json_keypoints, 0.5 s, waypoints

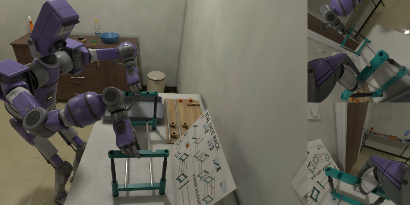R 725 -233 253, 34 17 -92, 45 -89 0, 7, tips 16 30 124, 16 60 126, 7 45 63, -10 43 56. L 529 140 253, 30 18 -94, -47 88 2, 7, tips 16 -31 125, 16 -61 125, 7 -45 62, -10 -43 56. Base. Camera 966 -706 830, -31 77 -56, 92 40 4
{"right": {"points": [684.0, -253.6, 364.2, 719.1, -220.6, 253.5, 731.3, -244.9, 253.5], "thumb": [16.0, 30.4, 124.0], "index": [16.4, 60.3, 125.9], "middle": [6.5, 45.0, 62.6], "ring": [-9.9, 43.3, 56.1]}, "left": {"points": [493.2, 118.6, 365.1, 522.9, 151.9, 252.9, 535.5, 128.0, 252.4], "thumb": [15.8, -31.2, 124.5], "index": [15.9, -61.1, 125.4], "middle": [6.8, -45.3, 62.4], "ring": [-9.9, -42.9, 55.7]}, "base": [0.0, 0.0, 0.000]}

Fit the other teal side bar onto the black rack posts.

{"right": {"points": [685.4, -253.1, 359.8, 721.7, -222.9, 249.1, 730.9, -240.7, 249.1], "thumb": [17.0, 42.3, 120.4], "index": [17.5, 48.9, 122.4], "middle": [6.5, 45.0, 62.5], "ring": [-9.9, 43.4, 56.1]}, "left": {"points": [493.2, 118.6, 361.0, 524.6, 148.8, 248.7, 533.9, 131.2, 248.3], "thumb": [17.1, -43.3, 121.3], "index": [17.2, -50.1, 122.0], "middle": [6.7, -45.3, 62.4], "ring": [-9.9, -42.1, 56.5]}}
